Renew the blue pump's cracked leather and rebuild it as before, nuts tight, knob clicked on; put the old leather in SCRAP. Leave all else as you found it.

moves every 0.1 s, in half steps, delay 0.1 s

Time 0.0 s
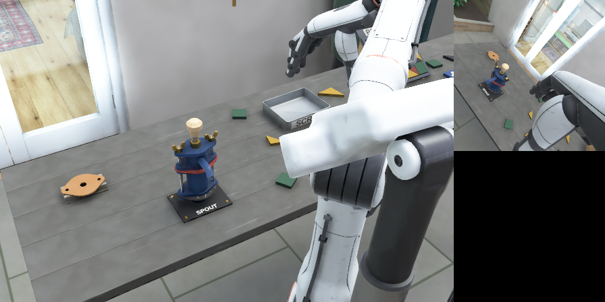C539 R553635477500600499424500565136t521485675i530648677m506649678r482650673l460647646e542606371

hold
B500499495
B501495482
R500500500 B503490466
R501500502 B504485451
B504483441
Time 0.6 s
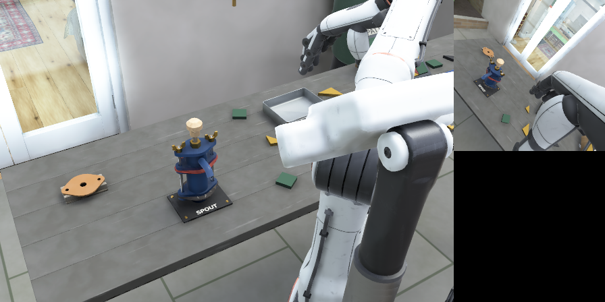C539 R562635479500600500429500571136t521485675i530648677m506649678r482650673l460647646e543606374

B504481436
B504481434
B503482440
B503485448
B502489461
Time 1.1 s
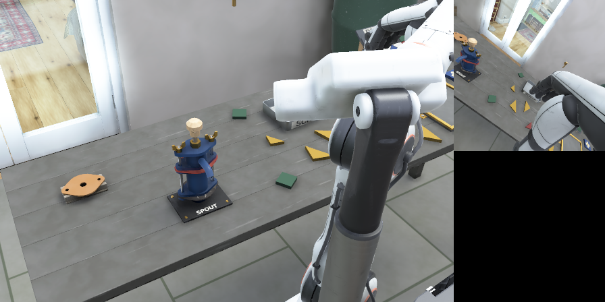C539 R595635483499600499448500585136t521484675i530648677m506649678r482650673l460647646e552606385

B502494477
hold
hold
hold
hold
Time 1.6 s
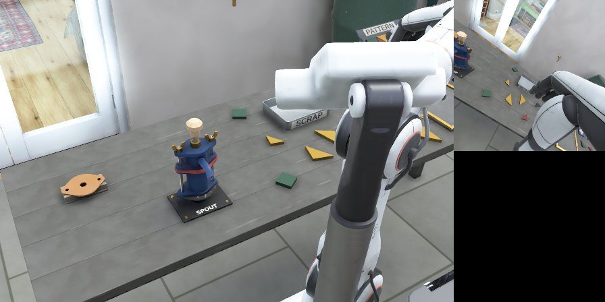C539 R602635483499600499453500588136t521484675i530648677m506649678r482650673l460647646e555606388

hold
Rm500499500
Ri498500500m500483501r500491501l500499501
Ri495500500m500438481r500454496l502475509
Ri493500499m502420447r502415462l507431500
Ri494500499m503441437r503426433l510413463
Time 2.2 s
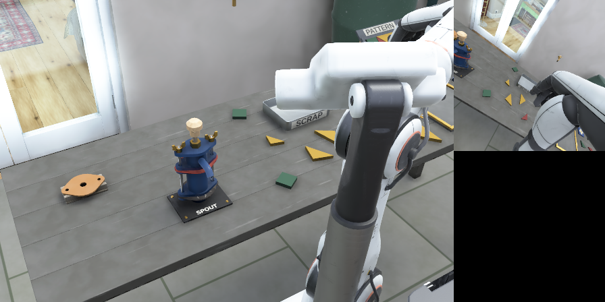C539 R602635483500600499453500588110t521484675i525648677m506584655r483595664l463613655e554606388

Rm502477456r502463432l506443435
Rm501495482r501493462l502482444
Rm501499491r501499487l500500474
Rm501500494r501500497l501500497
Rr501500498l501500497
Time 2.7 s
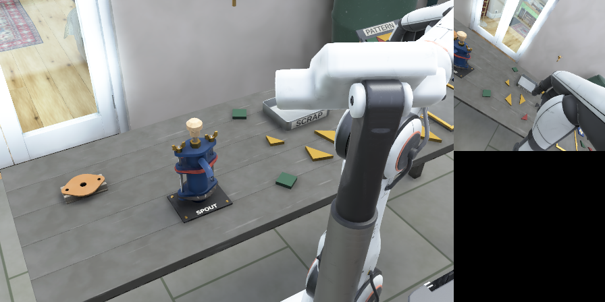C539 R602635483500600499453500588100t521484675i522648676m509562607r486557596l469555587e554606388

Rr500500498
Rl501500497
R488502500t500505501i500488502l500500499
R468506502501500497500t500510501i500482502
R440510503498500494500t500512501i500483501
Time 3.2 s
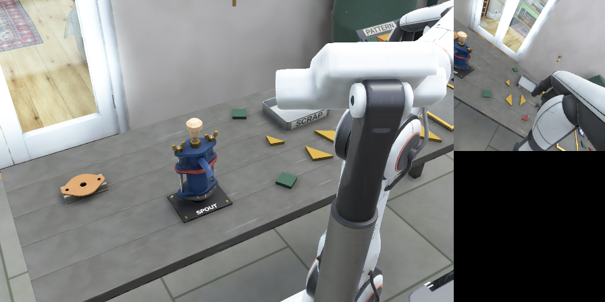C539 R601635483500600499453500588092t521488676i522640677m509562606r486557594l470555585e554606387

R412514504499502491500t500513500i500487500
R398516504501502490500t500512500i500487500
R393518504501500490500t500512500i500494500
R393520504501500490500t500513500i500494500
R393520507502500492500t500503500i500496500
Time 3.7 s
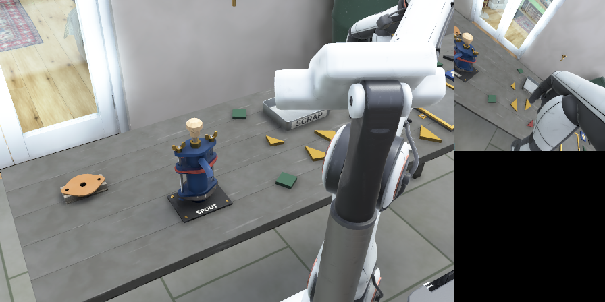C539 R574641484510599497454507588060t522510677i522620678m509562606r486557594l469555585e547608370

R392518505500500493500t500513500i501482499m500500497r500500498l501501498
R394518506500502493500t500502500i500498500m499500500r500500501l501500500
R392520505502502492500t500503500r500500501
R392520505502500492500m500500501l500500501
R390520506500500493500
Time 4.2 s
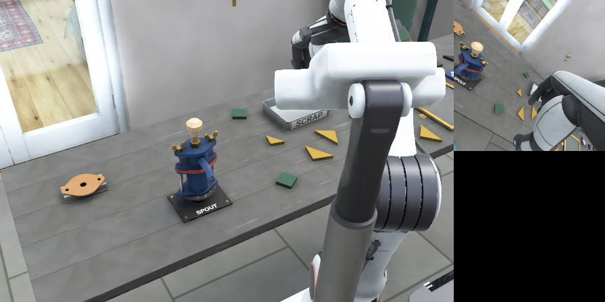C539 R545646486520598496456512589051t522516677i522615678m508562605r486557594l470555585e557610363

R394520509501500494500
R393522507500500493500
R394522506500500493500
R393522507500500493500
R394520506500500493500
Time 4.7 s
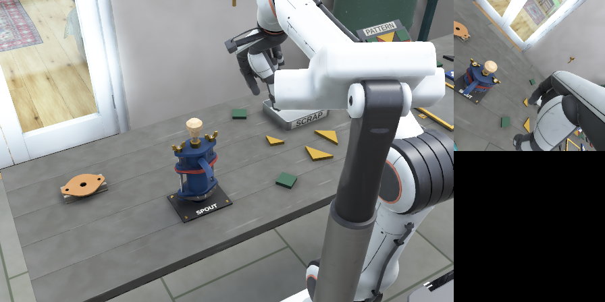C539 R519651488528596496458516589051t522516677i522615678m509562605r486557594l470555585e564608371

R396520508498500494500
R394522506498500494500
R393524507499500491500
R394522506499502491500
R396520505498502494500
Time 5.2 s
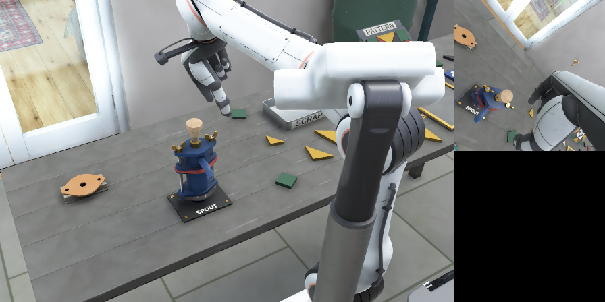C539 R490657489537593495460521589051t522516677i522615678m509562605r486557594l470555585e556606389

R399520505498500494500
R411518505498500494500
R433514503500500496500
R461508502501500497500
R487502501
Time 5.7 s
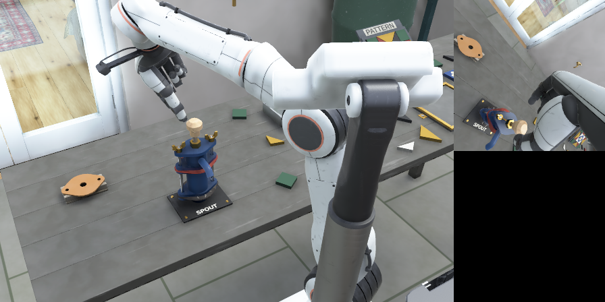C539 R467661491543590494463524590051t522516677i522615678m509562605r486557594l470556585e538609403

R500498500
hold
hold
hold
hold
R506498498
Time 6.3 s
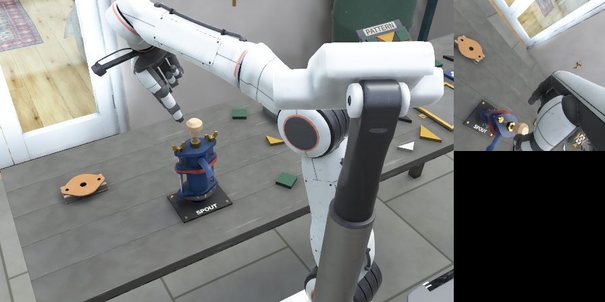C539 R466662491543590494463524590051t522516677i522615678m509562605r486557594l470556585e536610404

R506496498
hold
hold
hold
R504520500
R506544501
